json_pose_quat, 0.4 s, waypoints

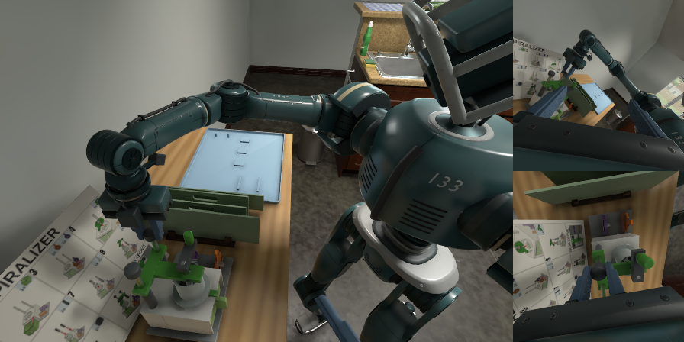R 581 -189 257, 0 0 -100, -87 48 0, 25. L 483 135 423, -7 -99 -10, -91 2 42, 110. Base. Camera 537 190 715, -35 -66 -66, -89 46 1
{"right": {"position": [0.581, -0.189, 0.257], "rotation": [0.003, -0.508, 0.861, 0.000], "gripper": 0.025}, "left": {"position": [0.483, 0.135, 0.423], "rotation": [0.576, 0.611, -0.421, 0.343], "gripper": 0.110}, "base": [0.000, 0.000, 0.000]}

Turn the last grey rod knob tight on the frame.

{"right": {"rotation": [-0.001, -0.067, 0.998, 0.003], "gripper": 0.016}, "base": [-0.001, 0.000, 0.000]}
